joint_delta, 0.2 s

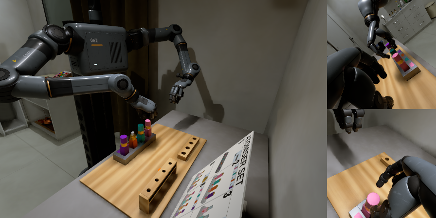R joints 36 57 -61 130 47 -51 49, 434 -7 147, -25 25 -94, 80 59 -6, 21, tips 16 20 123, 26 73 125, 6 44 75, -13 40 66. L joints 79 91 -119 112 -2 39 56, 446 195 182, 5 -33 -94, -12 93 -34, 36, tips 17 -20 123, 26 -73 125, 6 -72 124, -13 -40 67. Torso joints 705. Camera 925 -482 493, -58 70 -40, 76 65 4

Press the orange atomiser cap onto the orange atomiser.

R469497531509418454630499t500500500i500500500m500500500r500500500 L500500500500500500501499t500500500i500500500m500501500r500500500
